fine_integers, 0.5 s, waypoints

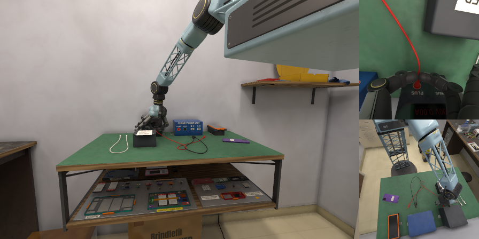R 942 164 870, 17 4 -98, 18 98 7, 0, tips 0 -14 159, 30 125 157, 0 8 161, -30 126 155. Camera -80 423 1076, 92 -38 -12, -38 -92 1
94190,16391,86953,2715,29572,803,0,0,-1438,15922,3034,12514,15659,0,772,16130,-3034,12601,15519

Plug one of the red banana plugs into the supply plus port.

95244,16068,87288,2669,29477,787,0,0,-732,15504,3034,12703,15464,0,-576,15230,-3034,12610,15509
